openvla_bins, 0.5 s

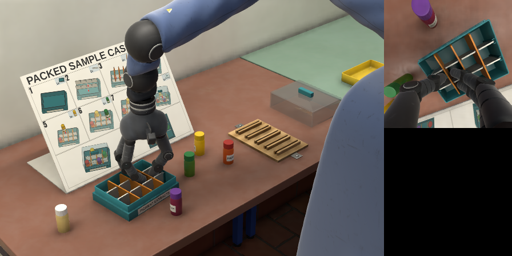R -111 107 1562, 1 85 53, -97 14 -20, 17, tips 0 -16 177, 15 14 178, -15 33 178. Camera 916, -2 -87 -50

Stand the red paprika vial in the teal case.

162 81 120 127 128 128 67 128 115 128 128 141 128 128 127 128
